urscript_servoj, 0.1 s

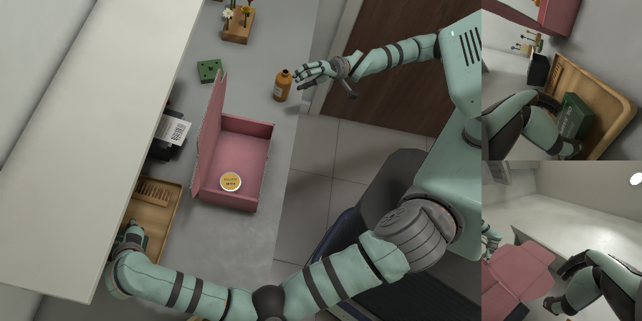R joints 45 58 -43 119 51 18 -4, 524 -47 132, 49 80 -35, 14 33 93, 40, tips 13 13 104, 18 65 105, 3 66 105. L joints 42 57 19 62 105 -96 -63, 614 545 30, 40 21 -89, -46 89 0, 51, tips 13 -8 105, 18 -71 105, 4 -72 105. Torso joints 108. Base. Camera 272 635 982, 24 -41 -88, -80 -60 5
servoj([0.7893, 1.0207, -0.7553, 2.0718, 0.8900, 0.3088, -0.0780]) # right
rq_move(130) # right
set_thumb([0.013, 0.013, 0.104]) # right
set_index([0.018, 0.065, 0.105]) # right
set_middle([0.003, 0.066, 0.105]) # right
servoj([0.7391, 0.9957, 0.3350, 1.0880, 1.8313, -1.6774, -1.0986]) # left
rq_move(95) # left
set_thumb([0.013, -0.008, 0.105]) # left
set_index([0.018, -0.071, 0.105]) # left
set_middle([0.004, -0.072, 0.105]) # left
set_torso([0.108])
set_base([0.000, 0.000, 0.0000])

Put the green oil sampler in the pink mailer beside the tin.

servoj([0.7877, 1.0210, -0.7543, 2.0733, 0.8899, 0.3087, -0.0790]) # right
rq_move(129) # right
servoj([0.7543, 1.0297, 0.3288, 1.1073, 1.8650, -1.7109, -1.0471]) # left
rq_move(141) # left
set_thumb([0.015, -0.027, 0.102]) # left
set_index([0.017, -0.061, 0.104]) # left
set_middle([0.004, -0.065, 0.104]) # left
